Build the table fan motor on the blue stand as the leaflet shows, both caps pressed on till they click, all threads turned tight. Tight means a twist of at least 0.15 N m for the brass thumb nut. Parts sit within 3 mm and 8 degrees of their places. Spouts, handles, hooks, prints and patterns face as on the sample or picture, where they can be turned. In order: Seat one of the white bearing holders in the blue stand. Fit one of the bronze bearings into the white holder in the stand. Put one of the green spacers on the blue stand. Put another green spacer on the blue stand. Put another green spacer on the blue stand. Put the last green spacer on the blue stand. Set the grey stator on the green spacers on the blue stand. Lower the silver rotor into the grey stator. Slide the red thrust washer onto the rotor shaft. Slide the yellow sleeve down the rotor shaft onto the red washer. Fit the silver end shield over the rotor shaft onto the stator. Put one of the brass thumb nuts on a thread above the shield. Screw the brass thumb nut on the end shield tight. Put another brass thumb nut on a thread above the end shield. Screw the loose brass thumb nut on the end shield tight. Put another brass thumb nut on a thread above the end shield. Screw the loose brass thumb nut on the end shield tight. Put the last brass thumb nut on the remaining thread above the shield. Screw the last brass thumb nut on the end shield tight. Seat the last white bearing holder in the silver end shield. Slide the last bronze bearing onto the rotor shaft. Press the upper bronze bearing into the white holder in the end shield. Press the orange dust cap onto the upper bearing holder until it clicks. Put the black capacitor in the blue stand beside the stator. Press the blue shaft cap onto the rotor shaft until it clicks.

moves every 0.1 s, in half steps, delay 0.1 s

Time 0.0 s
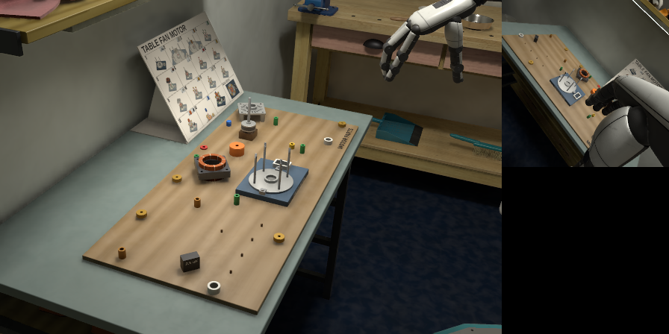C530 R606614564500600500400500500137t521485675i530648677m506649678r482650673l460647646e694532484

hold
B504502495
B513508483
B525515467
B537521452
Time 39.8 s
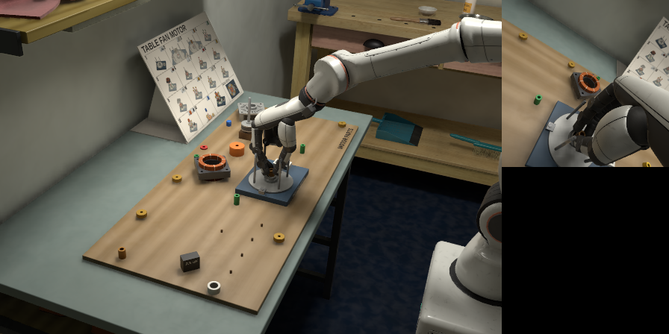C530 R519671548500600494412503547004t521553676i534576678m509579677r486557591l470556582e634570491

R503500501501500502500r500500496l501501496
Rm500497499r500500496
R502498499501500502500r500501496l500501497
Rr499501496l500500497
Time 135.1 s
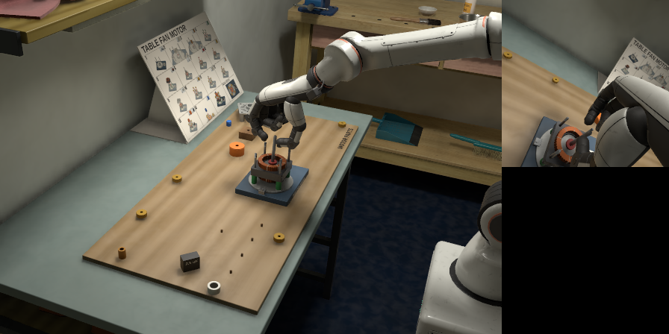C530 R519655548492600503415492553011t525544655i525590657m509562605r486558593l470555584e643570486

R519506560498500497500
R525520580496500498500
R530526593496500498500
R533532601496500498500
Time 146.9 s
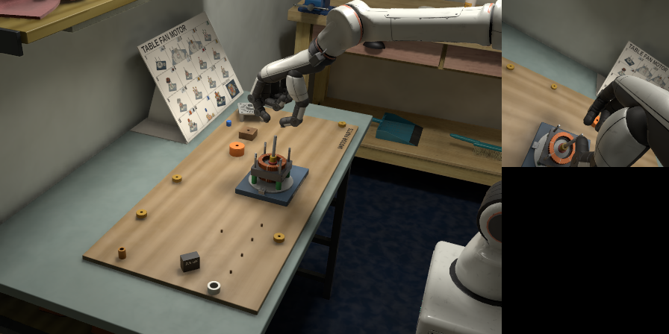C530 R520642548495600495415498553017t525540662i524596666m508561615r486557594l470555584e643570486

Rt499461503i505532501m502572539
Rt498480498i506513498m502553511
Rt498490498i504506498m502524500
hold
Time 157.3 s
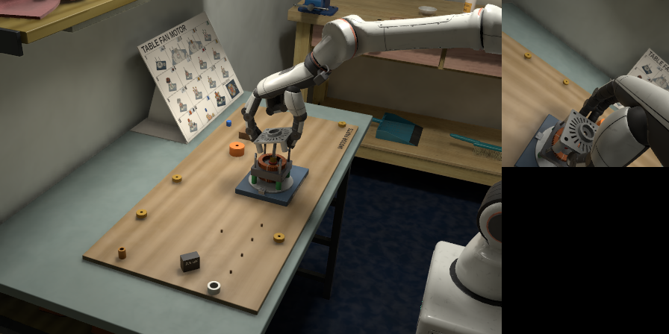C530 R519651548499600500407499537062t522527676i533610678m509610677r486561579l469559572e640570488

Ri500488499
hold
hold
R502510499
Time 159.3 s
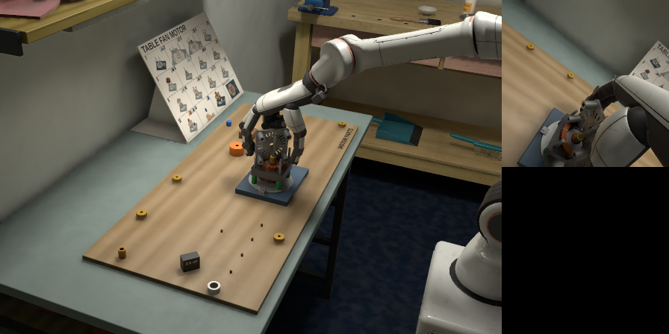C530 R519661548498600500407498537088t521512676i534621678m509621678r486558593l470556584e639570489

hold
Rt500495500i500505500m500505500
Rt500489500i500511500m500510500
Rt500484500i500515500m500515500
Rt500483500i499512501m500517500
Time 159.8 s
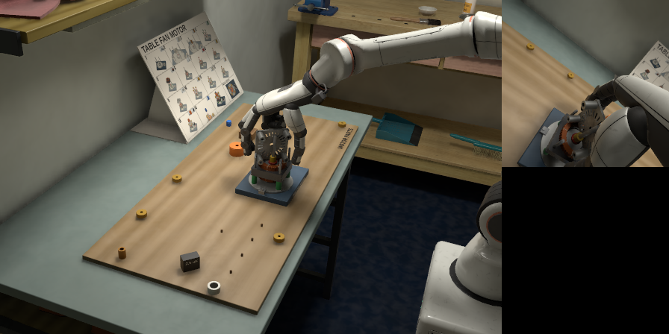C530 R519661548498600500407498537103t521505677i534629678m509629678r486557594l470556585e638570489

Rt500483499i499512501m500518500
Rt500489499i499508500
Rt500494499i500508499
Ri500505499
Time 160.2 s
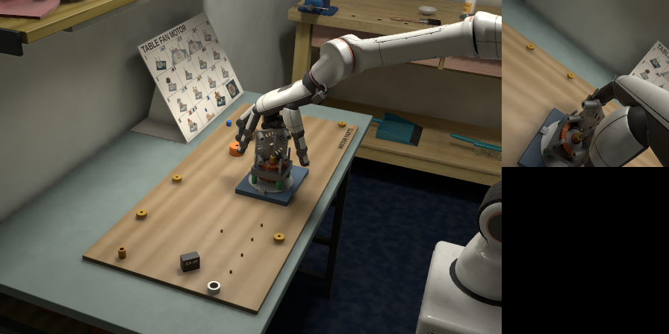C530 R519661548498600500407498537137t521485675i533642679m509648678r486557594l470556585e638570489

R502492499
R502480499
R500472500
R500468500
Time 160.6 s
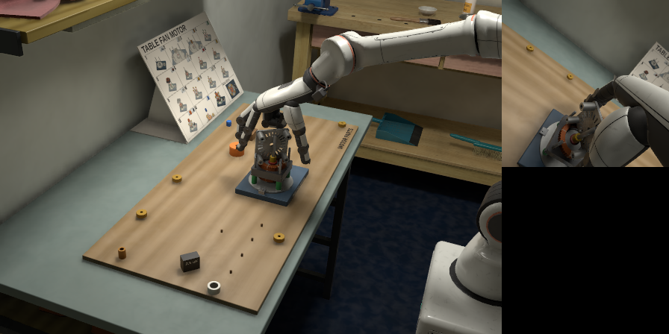C530 R519658548498600500407498537137t521484675i533647678m509649678r486557594l470556585e639570489

R500468500
R503468501
R501470502497498499500
R501470504496496501500
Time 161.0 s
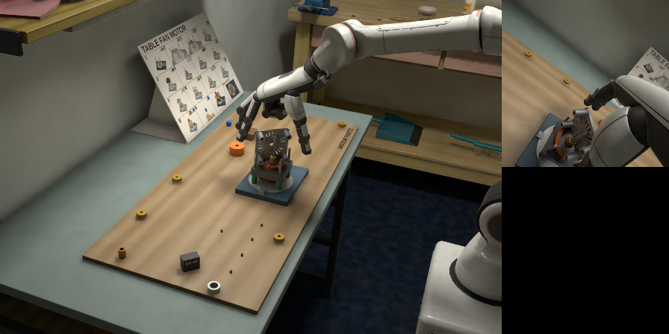C530 R519652548498600500407498537137t521484675i533646678m509649678r486557594l470556585e640570488

R500478507490492500500
R500484510484488501500
R497492514479484502500
R497494517476480500500
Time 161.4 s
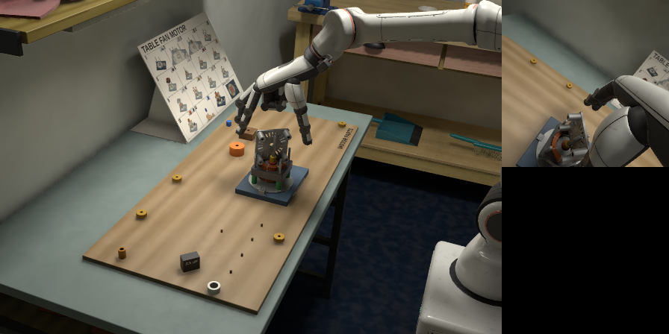C530 R519648549498600491405501530137t521484675i533646678m509649678r486557594l470556585e638570490

R496494519474478501500
R496494519472478502500
R495494518471480500500
R495494518471480500500
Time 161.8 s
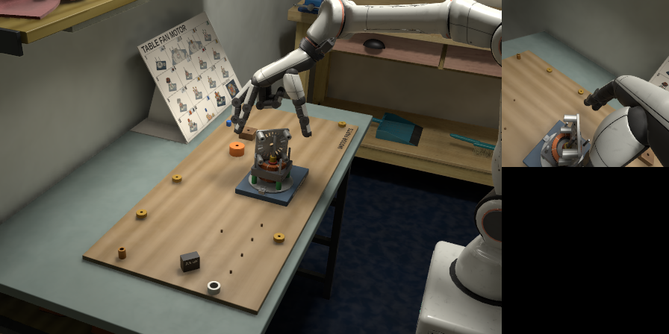C530 R518646552501596473401504514137t521484675i533646678m509649678r486557594l470556585e628572499

R495494518471480500500
R497494517471478500500
R497496517471478500500
R494496516471480500500
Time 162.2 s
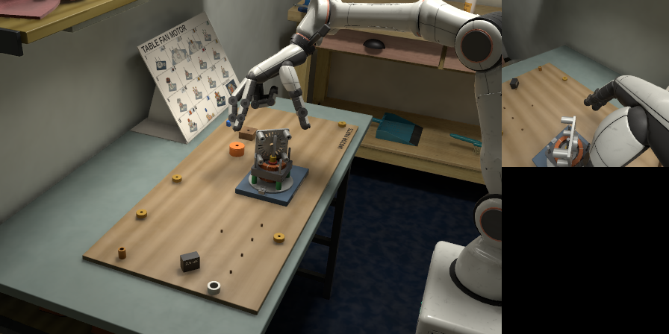C530 R517644555507588452400505494137t521484675i533646678m509649678r486557594l470556585e615579516

R494496516473480499500
R496498512476482500500
R497498509478484500500
R497498507483488500500
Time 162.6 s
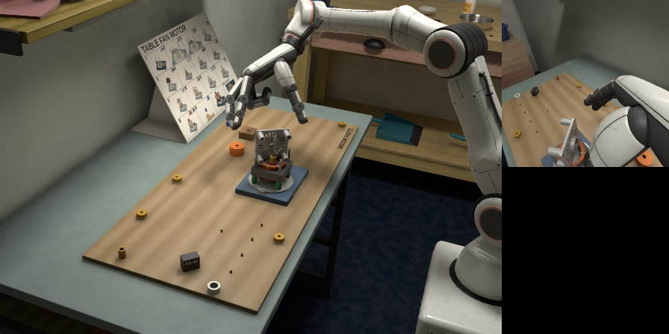C530 R516643557513579440402502481137t521484675i533646678m509649678r486557594l470556585e607586526

R499498503490494500500
hold
hold
hold
hold
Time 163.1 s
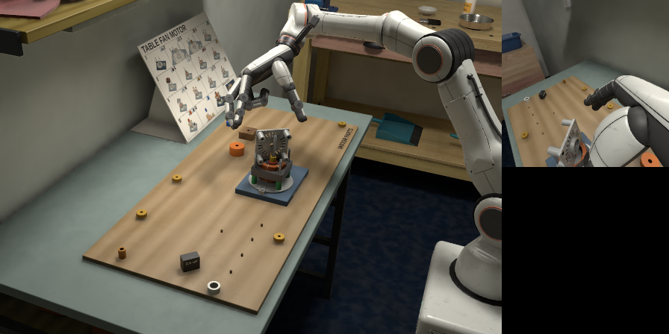C530 R516643557516575436403501477137t521484675i533646678m509649678r486557594l470556585e604591532

hold
hold
R501498497
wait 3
Rm500499500
Ri497502499m499483501
Ri493502499m498440482
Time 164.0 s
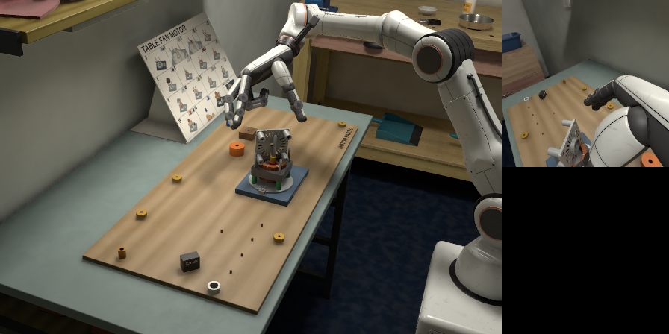C530 R516643557516575436403501477137t521484675i533646678m509649678r486557594l470556585e604591531

Ri490502498m499419448
Ri491503498m501437436
Ri495501499m502473452
hold
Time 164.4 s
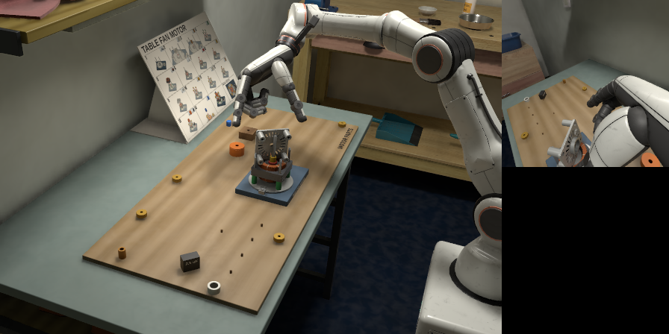C530 R516643557516575436403501477102t521484675i523648676m507567631r486557594l470556585e604591531

Rm500498491
Rm500500494
hold
hold
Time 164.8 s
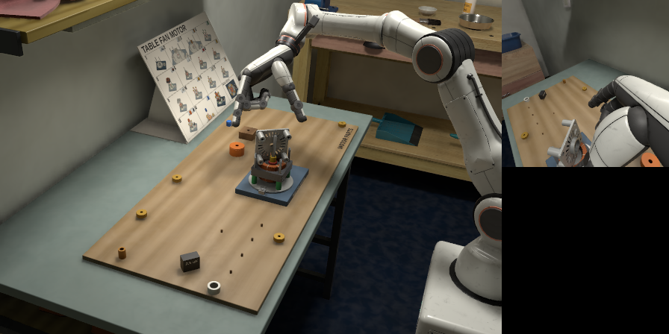C530 R516643557516575436403501477100t521484675i521648676m509562607r486557594l470556585e604591531

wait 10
R504506495t500509502i500490502
R506514491500498500500t500514502i500484502
R505518489t500516501i500483501
R505516489t500511500i500488500
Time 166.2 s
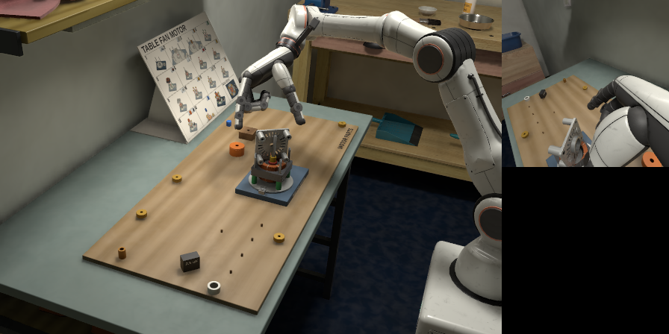C530 R516645556516575436403501476087t521492677i521639678m509562606r486557594l470556585e604591531

R505516489498500501500t500509500i500491500
R505516489t500504500
R504516492t500504500
R505516489t500503500
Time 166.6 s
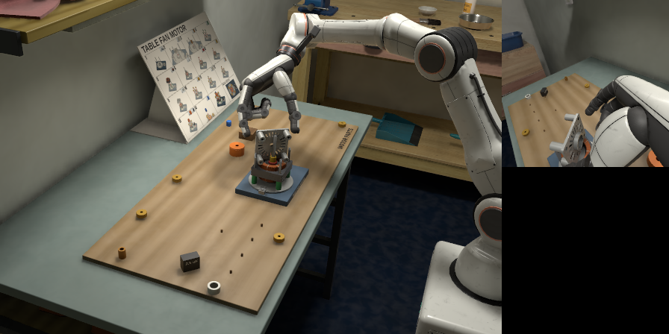C530 R517649554516575435403500476067t521505677i522624678m509562606r486557594l470556585e605590530

R505516489
R505514489501498502500t500499500
R504510492t500504500i500494500m500500498r500500499l500500499
R504508492t500501500i500499500m500500499r500500501l500499500
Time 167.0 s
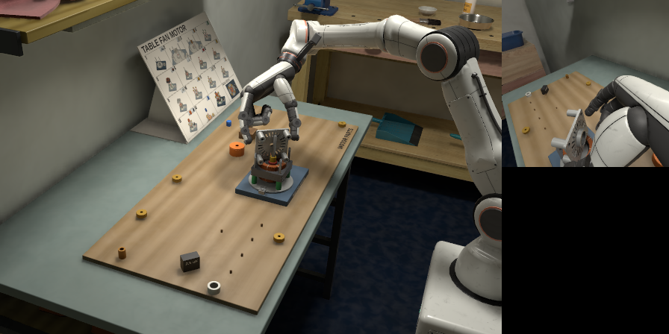C530 R517652553516575436403500475064t521508677i522624678m509562606r486557594l470556585e605589529

R503508491t500503500i500497500r499500500l500500499
R503506491t500500499i500503500m500500501r500500501l501500500
hold
R502500499
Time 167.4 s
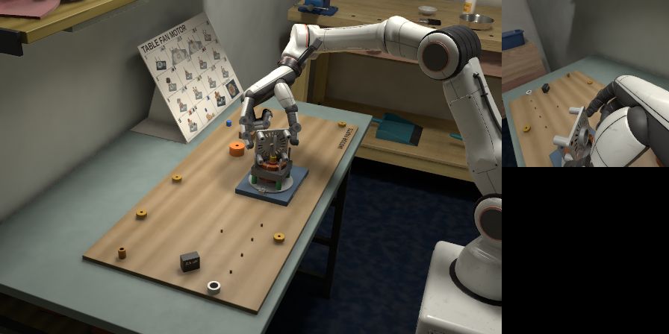C530 R518654551516575436403500475060t522510677i522621678m509562605r486557594l470555584e605588528

hold
hold
Rt500505501i500498500
Rt500507501i500496500
Ri500496500
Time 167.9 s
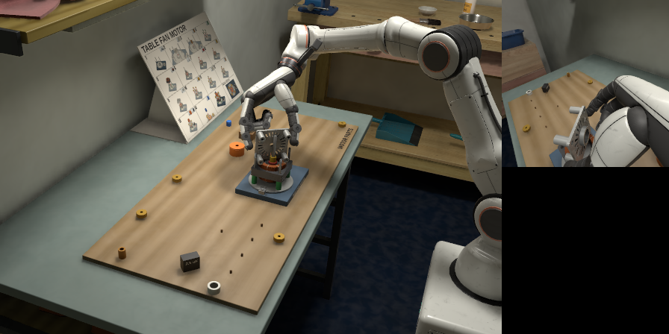C530 R518655551516575436403500475059t522512677i522622678m509562605r486557594l470555584e605588528

Rt500504500i500496500
Rt500503500i500496500
Rt500503500i500496500
Rt500498500i500495500
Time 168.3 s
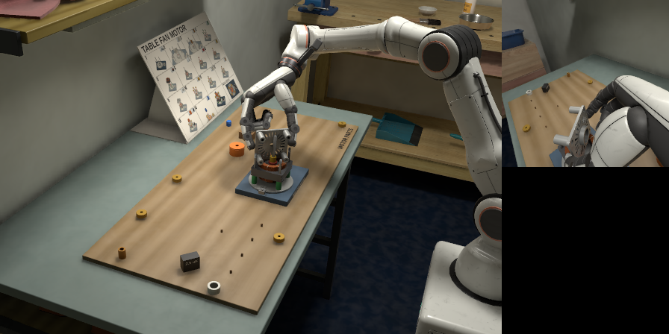C530 R518655551516575436403500475052t522517677i522617678m509562605r486557594l470555584e605588528

Rt500507499i500492499m500500498r500500498l500500499
Rt501518498i501484498m500499495r500500496l500500497
Rt501528496i502477497r500500496l501500496
Rm500500495r500500496l501501496
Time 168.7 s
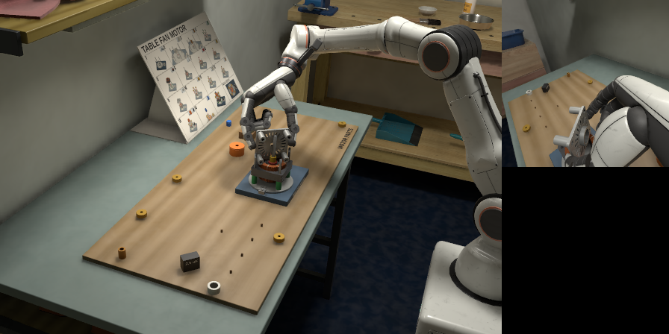C530 R518655551516575436403500475049t522518677i521615678m509561602r486557591l470556582e605588528

Rt501528496i502474496m500500495r500500496l501501496
Rt502527496r500500496
Rm500500496r500501496l500501497
Rm500500496r500501496l500501497
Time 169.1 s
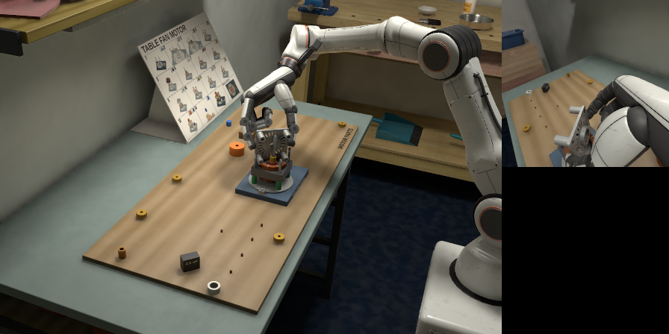C530 R518655551516575436403500475048t521519676i521615678m509561597r486557587l470557578e605588528

hold
Ri503474497m500500496r499501496l500501497
hold
Rm500501497r499501497l500501498
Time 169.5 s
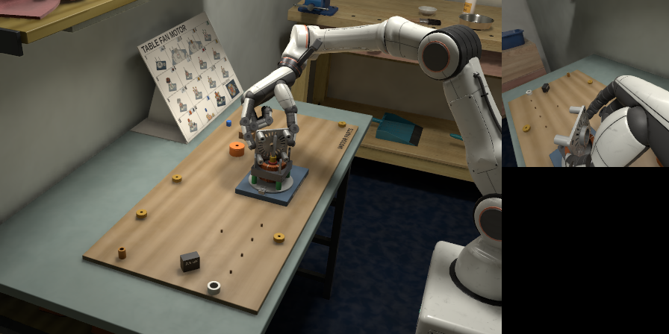C530 R518655551516575436403500475048t521519676i521615678m509562591r486558582l469558574e605588528

R502496499
R502490499m500502498r500502499l500501499
R502482499
R501476502
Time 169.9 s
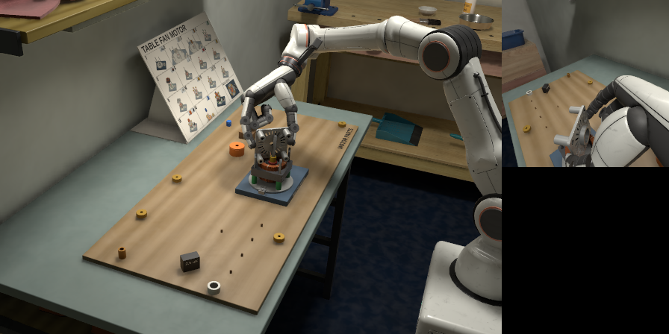C530 R518654551516575436403500475049t521519676i522615678m509563589r486559580l469559573e605588528

R501476502r499502499
R502478499
R502478499
R501472502
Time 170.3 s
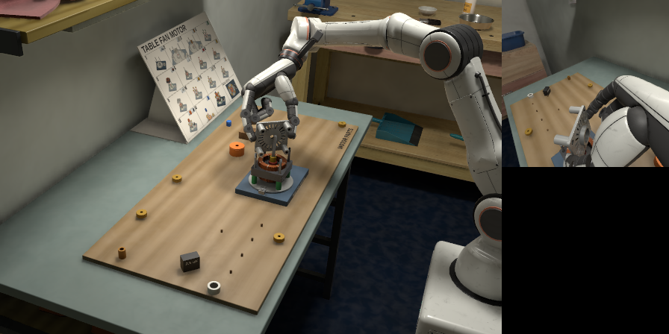C530 R518649551516575436403500475049t521519676i522615678m509564589r485561580l469560572e606588528

R499468503
R501462504
R501454504
R501456504
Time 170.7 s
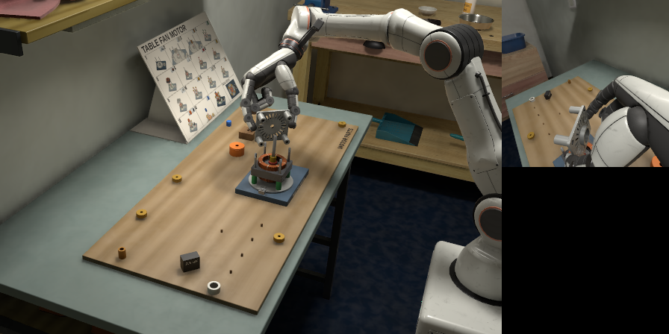C530 R518642552516575436403500475049t521519676i522615678m509564589r485561580l469560572e606588528

R501466502
R500480500497500499500
hold
R502498499
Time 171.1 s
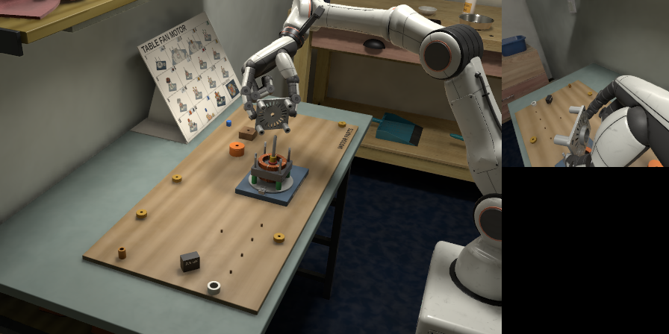C530 R517636553516575435403500475049t521519676i522615678m509564589r485561580l469560572e606588528

hold
R502496499
R498488497506502501500
R494478492513504501500
R488468486521506498500
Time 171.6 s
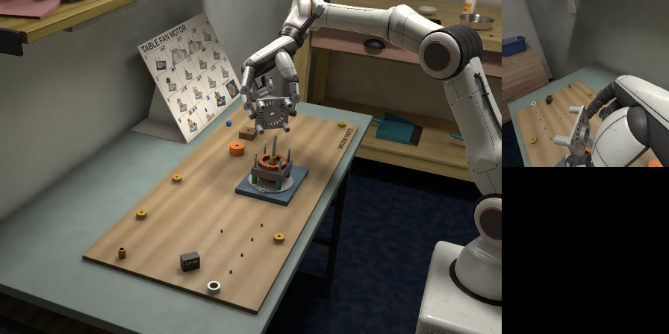C530 R517634553516576437403500476049t521519676i522615678m509564589r485561580l469560572e607587526

R483470482527508496500
R475480478530510498500
R470490474533512499500
R467496474536512500500
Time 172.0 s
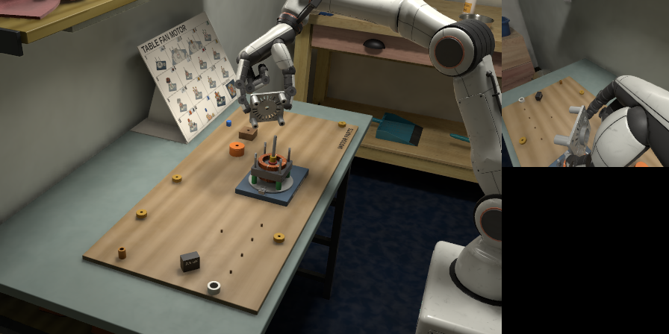C530 R513630550514585450402506482049t521519676i522615678m509564589r485561579l469560572e609583520

R467500474536510500500
R467502474536510500500
R467504474533512499500
R469502473534512501500
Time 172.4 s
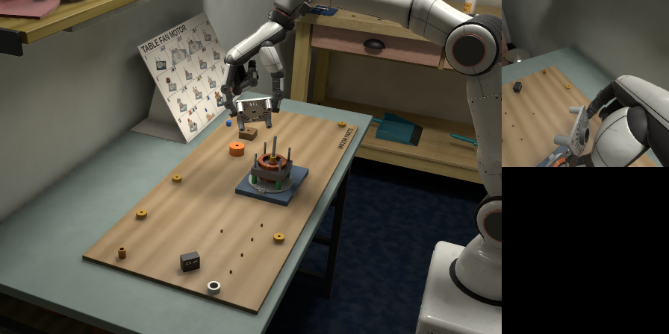C530 R505631546513595472401511492049t521519676i522615678m509564589r485561580l469560572e612578510

R467504474536510500500
R469508473536510500500
R466516472535510498500
R467526474533510499500
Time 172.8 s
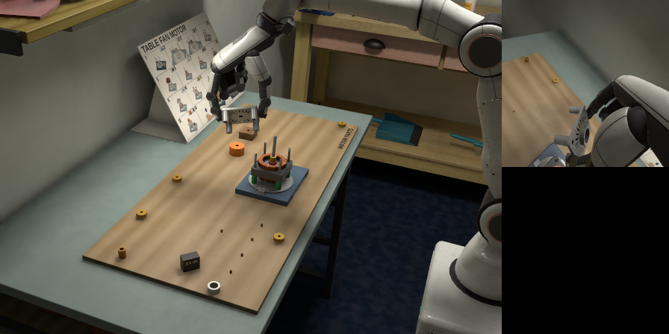C530 R498633542513599495401513504049t521519676i522615678m509564589r485561580l469560572e614575501

R467536474534510501500
R470540474536510500500
R469542473536510500500
R467546474535510498500
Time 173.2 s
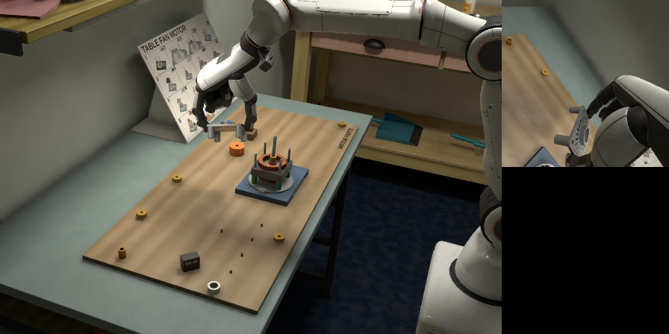C530 R491640537515597519402512515049t521519676i522615678m509564589r485561579l469560572e613575496

R469548475535510498500
R469548475535510498500
R469546475535510498500
R469548475535510498500
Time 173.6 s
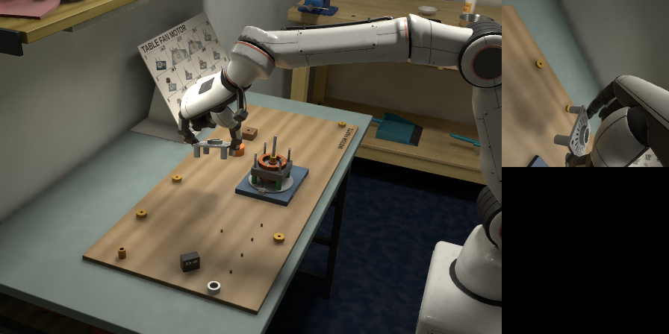C530 R484650533519589541404509526049t521519676i522615678m509564589r485561579l469560572e607577492

R470550477535510498500
R472554480530508498500
R477556484526506499500t503526496
R486554490519504499500
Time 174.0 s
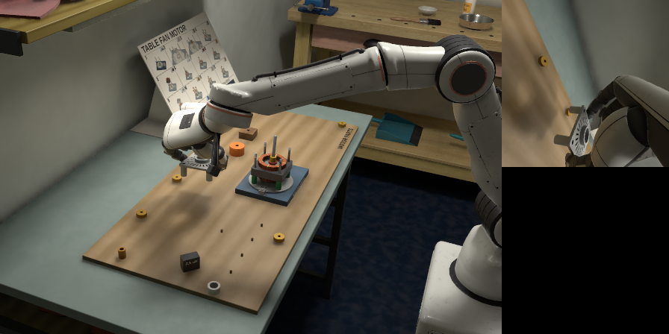C530 R476662529525576561406502535049t521519676i522615678m509564589r485561579l469560572e592585485

R494552495509502499500
R500544500504502499500
R501536502
R503520501
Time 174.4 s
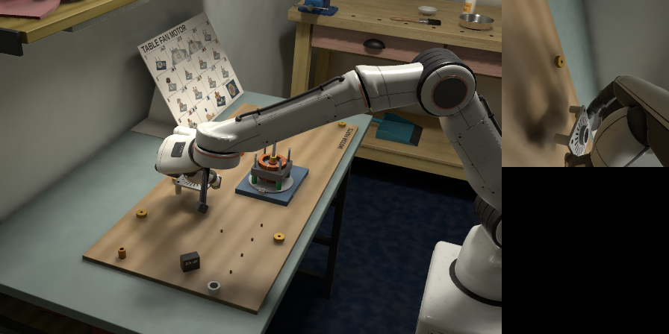C530 R475671528527571565407500538049t523519676i522615678m509564589r485561579l469560572e587588484

hold
R503498501
hold
hold
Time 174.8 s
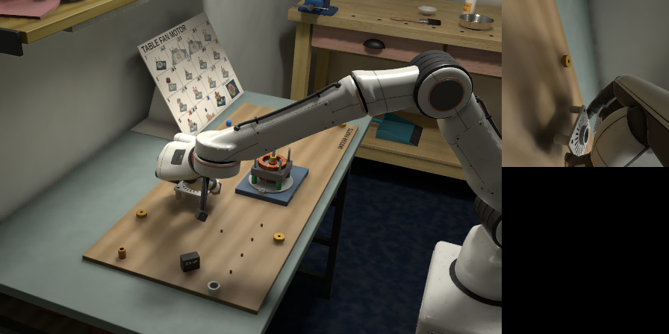C530 R475674528527571565407500537049t523519676i522615678m509564589r485561579l469560572e587589484

hold
hold
R502496503
Rt500526496
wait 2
R503510501
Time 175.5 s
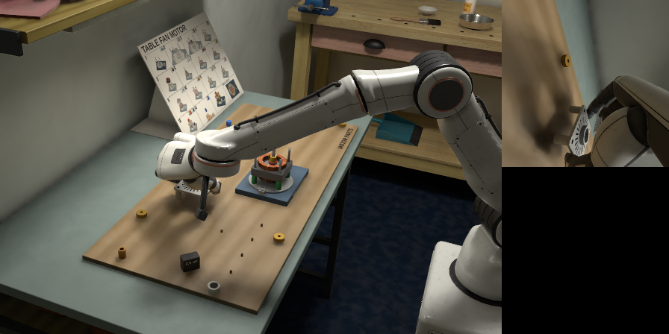C530 R475674528527571565407500537049t522519676i522615678m509564589r485561579l469560572e587589484

R503520501t501520498i501480498
R503520501t500507500i500493500
R501510502t500499500i500501500
Rt500499500
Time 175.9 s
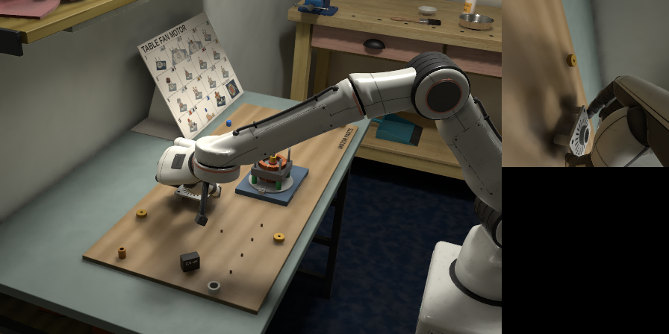C530 R475677528527571565407500538050t522519676i521615678m509564589r485561579l469560572e586589484

R503500501t500499500i500502500
Rt500498500i500502500
Rt500494500i500505500m500499503r500499502l500499502
Rt500489500i500510500m500499508r500500505l500500504
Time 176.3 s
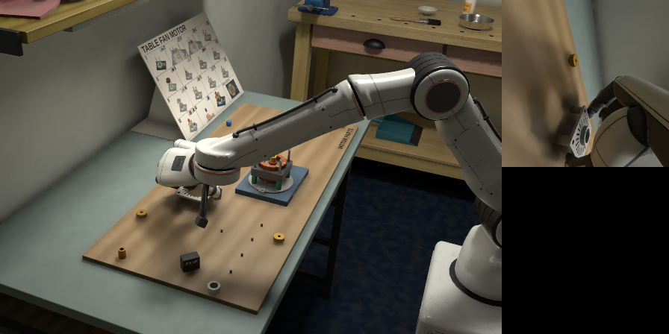C530 R475678528527571565407500537054t521516676i521618678m509564589r485561579l469560572e585590484

Rt500485500i500514500m500497511r500498505l500498505
Rt500483500i500517500m500498510r500497509l502497508
Rt500483500m500500508
Rt500484498i501514498m500501505r500501505l501500504
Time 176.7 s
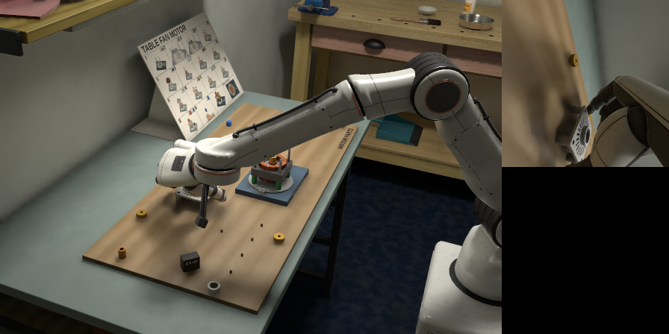C530 R475678528527571565407500537076t521501677i521634678m509561600r485559586l469557578e585590484

Ri501510498m500501503r500500503l500500503
Rt500495499m500500502r500500503
R502494503497500502500t500498500m500500501r500499502
R502490503491500504500r500499502l501499501
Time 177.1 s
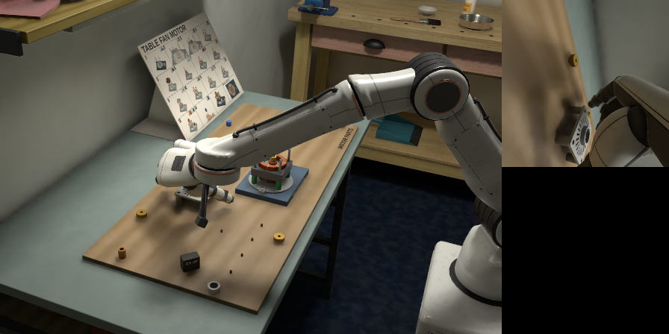C530 R475678528527571565407500537099t521485675i522649676m509562605r486558592l469556584e585590484

R503482505483500507500
R505478507478500510500
R505474507475500513500
R506474508470500513500
